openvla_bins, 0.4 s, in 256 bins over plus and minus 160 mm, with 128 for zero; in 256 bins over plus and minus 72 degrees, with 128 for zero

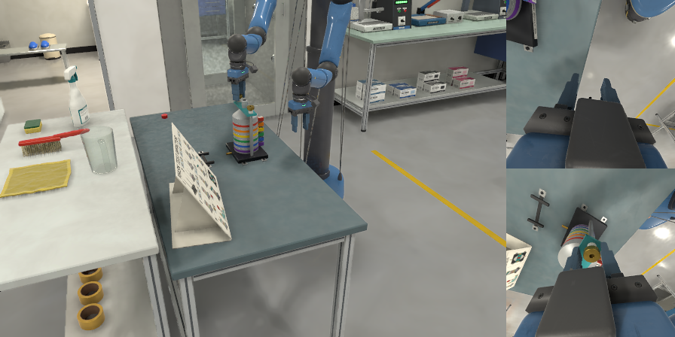R -61 -313 1785, 2 88 48, 50 -43 76, 38. L 200 -175 1765, 3 88 48, 90 -23 36, 44. Base. Camera 822, -2 -88 -48

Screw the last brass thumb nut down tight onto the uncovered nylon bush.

128 128 128 127 54 87 103 128 128 128 128 128 128 118 128 128 128
